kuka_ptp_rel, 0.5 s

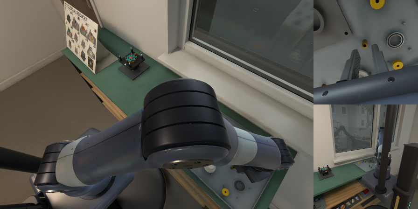R joints 43 57 71 0 52 -20, 455 -364 62, 0 0 -100, -39 -92 0, 24. Torso joints 557. Base. Camera 208 -234 691, 32 40 -86, 70 -71 -7

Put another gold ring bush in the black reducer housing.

PTP_REL {A1 -0.11, A2 -0.07, A3 0.29, A4 0.00, A5 -0.22, A6 0.11}
